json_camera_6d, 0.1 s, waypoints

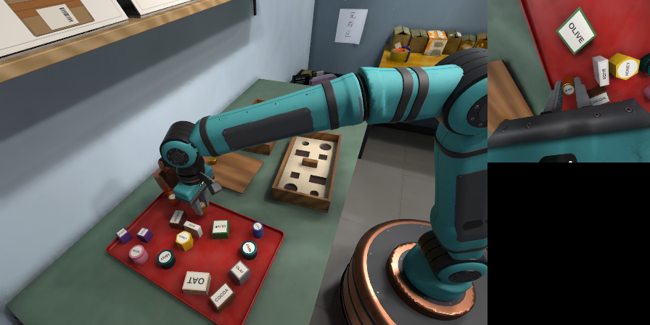R -120 126 688, 8 75 66, -45 62 -65, 22. Base. Camera 584, -7 -75 -66
{"arm": {"position": [-0.120, 0.126, 0.688], "rotation": [0.891, 0.249, -0.381, -0.449, 0.618, -0.646], "gripper": 0.022}, "base": [0.000, 0.000, 0.000]}

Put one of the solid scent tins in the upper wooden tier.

{"arm": {"position": [-0.123, 0.096, 0.661], "rotation": [0.894, 0.245, -0.375, -0.442, 0.621, -0.648], "gripper": 0.000}, "base": [0.000, 0.000, 0.000]}
